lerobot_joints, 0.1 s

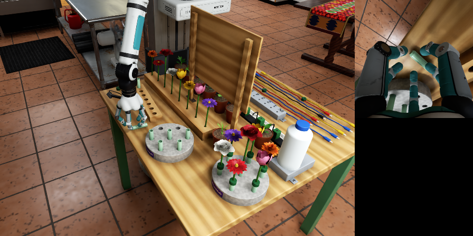R joints 54 69 83 0 28 -128, 391 -461 844, 0 0 -100, 27 96 0, 50, tips 0 -33 147, 31 -10 146, 20 27 146, -20 27 146, -31 -10 147. Torso joints 880. Base. Camera 1276 -750 1578, -68 40 -61, 50 87 1
{"j1.pos": 54.3, "j2.pos": 69.2, "j3.pos": 83.2, "j4.pos": -0.4, "j5.pos": 27.6, "j6.pos": -128.4, "grip.pos": 32, "thumb_x.pos": 0.0, "thumb_y.pos": -32.8, "thumb_z.pos": 146.7, "index_x.pos": 31.1, "index_y.pos": -9.9, "index_z.pos": 146.5, "middle_x.pos": 19.7, "middle_y.pos": 27.1, "middle_z.pos": 146.1, "ring_x.pos": -19.6, "ring_y.pos": 26.7, "ring_z.pos": 146.2, "little_x.pos": -31.1, "little_y.pos": -10.1, "little_z.pos": 146.8, "t1.pos": 880.0, "forward.pos": 0.0, "left.pos": 0.0, "turn_left.pos": 0.0}

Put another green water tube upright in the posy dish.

{"j1.pos": 53.9, "j2.pos": 68.6, "j3.pos": 84.1, "j4.pos": -0.4, "j5.pos": 27.3, "j6.pos": -119.5, "grip.pos": 32, "thumb_x.pos": 0.0, "thumb_y.pos": -32.9, "thumb_z.pos": 146.7, "index_x.pos": 31.3, "index_y.pos": -9.8, "index_z.pos": 146.4, "middle_x.pos": 19.4, "middle_y.pos": 26.9, "middle_z.pos": 146.1, "ring_x.pos": -19.5, "ring_y.pos": 26.5, "ring_z.pos": 146.3, "little_x.pos": -31.0, "little_y.pos": -10.4, "little_z.pos": 146.7, "t1.pos": 880.1, "forward.pos": -0.2, "left.pos": -0.1, "turn_left.pos": 0.0}
